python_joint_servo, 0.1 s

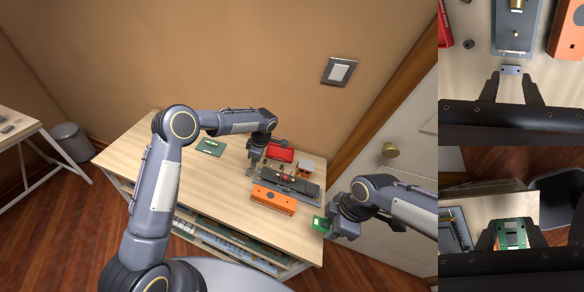R joints 50 7 50 126 -32 54 -59, 325 -258 117, 0 0 -100, -98 19 0, 45. L joints -14 58 21 68 -38 71 -56, 549 -10 88, 0 0 -100, -98 19 0, 37. Torso joints 448. Base. Camera 51 19 683, 67 17 -72, 25 -97 0
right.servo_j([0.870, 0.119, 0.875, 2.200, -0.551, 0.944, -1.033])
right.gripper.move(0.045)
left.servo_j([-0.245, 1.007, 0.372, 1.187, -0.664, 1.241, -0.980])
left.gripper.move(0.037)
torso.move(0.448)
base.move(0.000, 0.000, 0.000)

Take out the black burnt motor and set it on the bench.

right.servo_j([0.870, 0.118, 0.875, 2.199, -0.550, 0.945, -1.034])
right.gripper.move(0.037)
left.servo_j([-0.345, 1.027, 0.385, 1.080, -0.637, 1.344, -0.942])
